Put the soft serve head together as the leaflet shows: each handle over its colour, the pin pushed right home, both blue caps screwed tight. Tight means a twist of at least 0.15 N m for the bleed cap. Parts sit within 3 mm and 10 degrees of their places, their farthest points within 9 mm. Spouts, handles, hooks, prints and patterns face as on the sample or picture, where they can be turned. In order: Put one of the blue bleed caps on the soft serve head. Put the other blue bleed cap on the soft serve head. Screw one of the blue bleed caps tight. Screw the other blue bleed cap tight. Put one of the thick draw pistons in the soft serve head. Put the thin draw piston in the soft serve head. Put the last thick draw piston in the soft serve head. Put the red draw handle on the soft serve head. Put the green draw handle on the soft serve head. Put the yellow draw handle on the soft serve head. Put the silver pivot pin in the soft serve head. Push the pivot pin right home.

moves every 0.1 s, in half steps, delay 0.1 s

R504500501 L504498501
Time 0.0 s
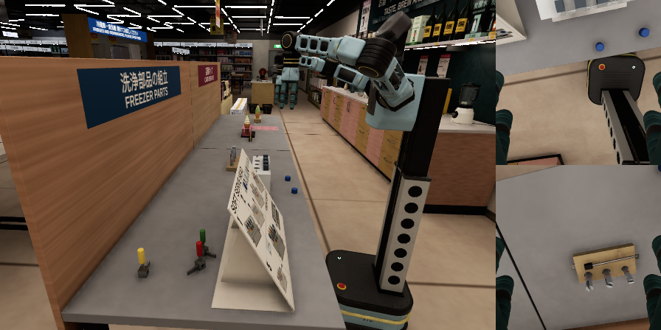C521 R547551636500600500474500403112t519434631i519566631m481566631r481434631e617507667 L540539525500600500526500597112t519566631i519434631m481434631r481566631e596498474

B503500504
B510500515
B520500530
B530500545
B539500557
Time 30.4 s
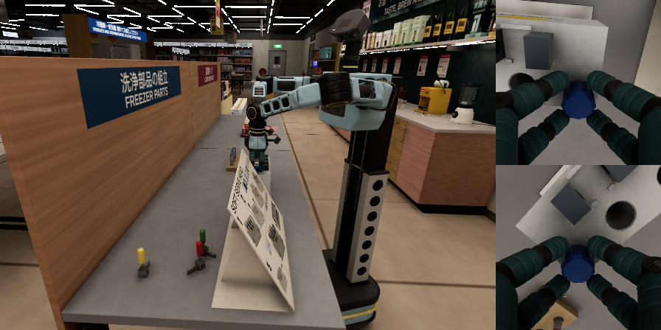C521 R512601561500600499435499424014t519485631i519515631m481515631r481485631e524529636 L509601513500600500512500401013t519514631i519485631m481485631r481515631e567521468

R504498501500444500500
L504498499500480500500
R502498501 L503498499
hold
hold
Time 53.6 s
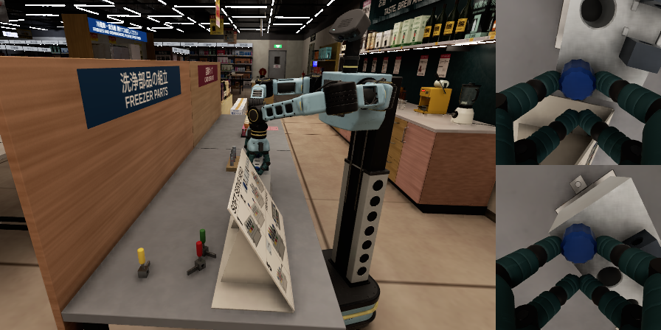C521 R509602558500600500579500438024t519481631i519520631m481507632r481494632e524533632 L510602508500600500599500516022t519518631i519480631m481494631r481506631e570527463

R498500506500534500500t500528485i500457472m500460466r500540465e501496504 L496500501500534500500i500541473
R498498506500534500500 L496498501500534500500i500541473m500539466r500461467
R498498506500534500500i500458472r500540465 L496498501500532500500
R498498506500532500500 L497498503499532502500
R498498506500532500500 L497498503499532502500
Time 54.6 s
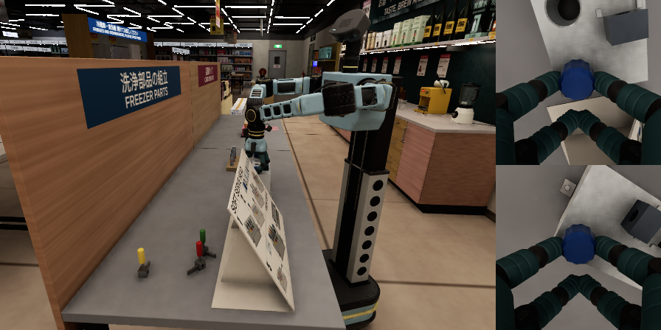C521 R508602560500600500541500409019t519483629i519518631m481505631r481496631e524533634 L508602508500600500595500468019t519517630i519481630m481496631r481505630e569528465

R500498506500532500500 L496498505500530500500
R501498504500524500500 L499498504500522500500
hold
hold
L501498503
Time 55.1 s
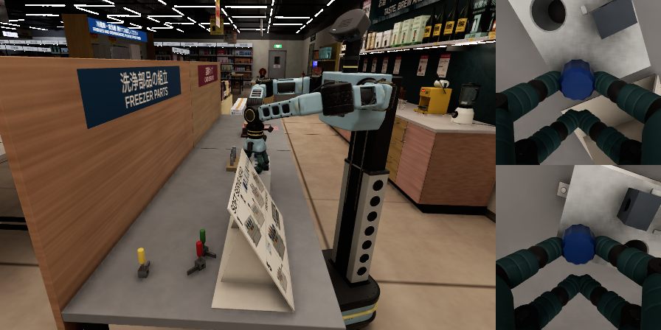C521 R508602560500600499523499403019t518483629i519518631m481505631r481496631e524533635 L507602508500600500587500450019t519517630i519481630m481496631r481505630e568528465

hold
hold
R501496503500496500500t500514494i500476489m500477486r500523486 L501498503500494500500t500485494i500523489m500523486r500477486
R501496503500492500500t500499500i500499500m500501500r500501500 L501496503500492500500t500499500i500499500m500499500r500499500
R501494503500492500500t500498500i500502500m500502500r500498500 Lt500502500i500498500m500498500r500502500
R501492503t500496500i500504500m500504500r500496500 L501494503t500504500i500496500m500496500r500504500
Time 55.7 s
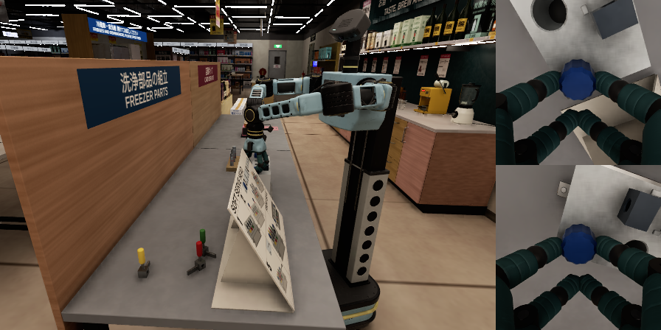C521 R508602560500600499526499403022t518481630i519520631m481507631r481495631e524533635 L507602508500600500588500452022t519518630i519480631m481494631r481506631e568528466

R501486503t500491501i500508500m500513500r500486500 L501488503t500509500i500491500m500487500r500514500
R501480503t500491501i500508500m500516500r500482500 L504480501t500510500i500492500m500483500r500517500
R504472501t500496501i500504500 L504472501t500506500i500497500
R504470501t500502501i500499500 L504470499t500499501i500502501
R504476501 L504476501t500496501
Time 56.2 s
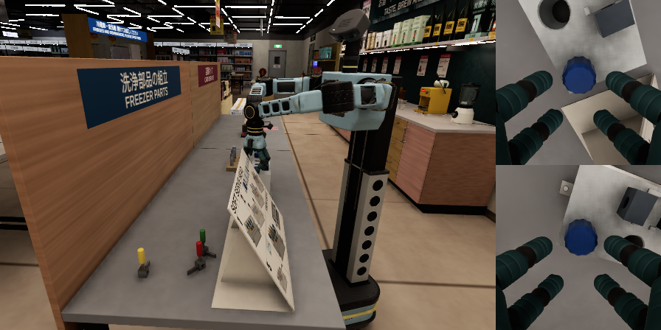C521 R508598561500600499527499404039t518473631i519528631m481523631r481478631e524532635 L507599509500600500588500453040t519529630i519472631m481478631r481522631e568527465

Rt500502500m500502500 Li500502500
R502494501 L502494501m500499500r500501500
hold
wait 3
R503500499
hold
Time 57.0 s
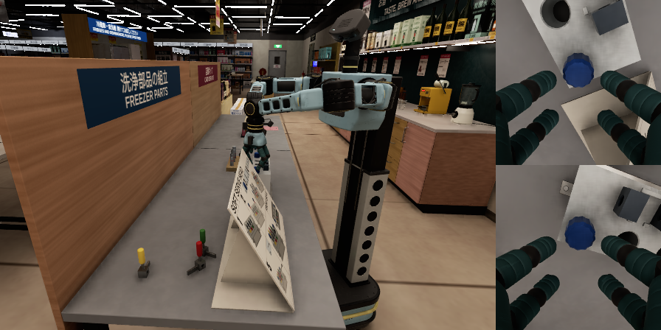C521 R508596561500600499527499404034t518475631i519526631m481525631r481475631e524531635 L507597509500600500588500453033t519525631i519475631m481475631r481525631e568525465

hold
R502498501
R502498501
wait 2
L502496501
L501492503
L501482503
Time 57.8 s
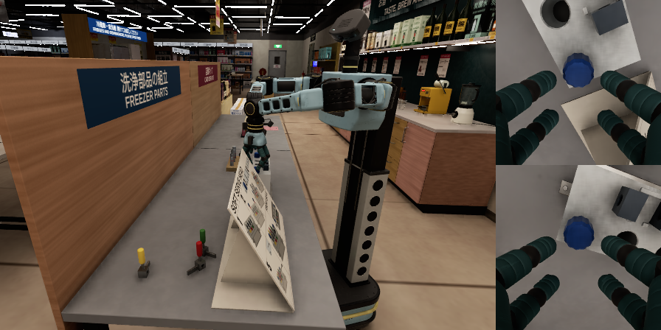C521 R508596560500600499527499404034t518475631i519526631m481525631r481475631e524531635 L507596509500600500588500453033t519525631i519475631m481475631r481525631e568525465

L503474503500496500500
L506472502500480500500
L510478501500458500500
L515492501500424500500e506488496
L519506500500396500500e506494494
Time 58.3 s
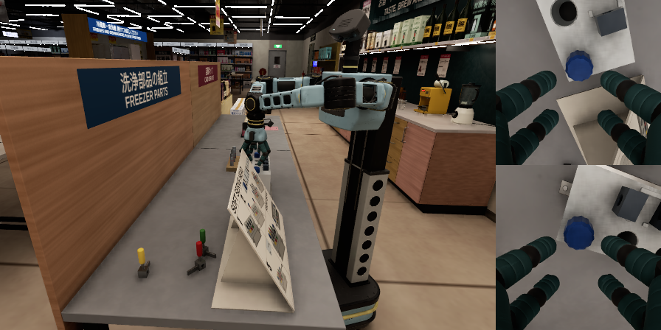C521 R508596560500600499527499404034t518475631i519526631m481525631r481475631e524531635 L508592509500600500594500466033t519525631i519475631m481475631r481525631e569524465

L523516502500378500500e506494494
L523520502500374500500
L519522500500392500500
L515524501500416500500
L510528501500450500500
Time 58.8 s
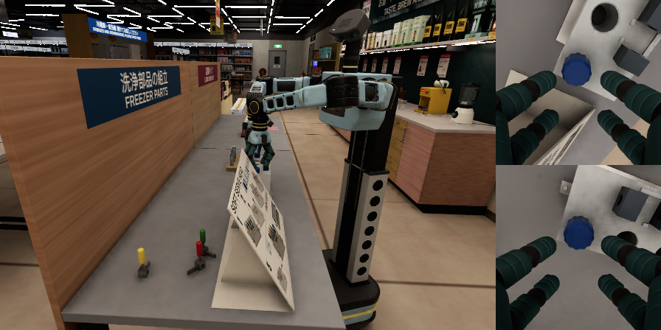C521 R508596560500600499527499404034t518475631i519526631m481525631r481475631e524531635 L512596509500600500589500545033t519525631i519475631m481475631r481525631e570523463

L506532500
L504530501500492500500
L502524501
L502514501
hold
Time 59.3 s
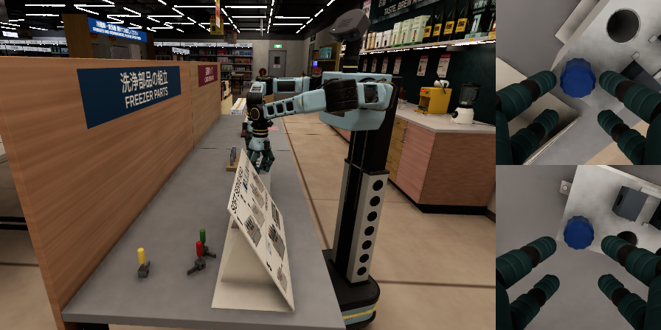C521 R508596560500600499527499404034t518475631i519526631m481525631r481475631e524531635 L512602509500600500580500559032t519523631i519475631m481475631r481525631e570525463

Lt500503500
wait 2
Lt500497501i500505500m500505500r500495500
L506500502500504500500
L504500501t500496500m500505500r500495500
L502500501499504502500t500495500i500505500m500505500r500495500
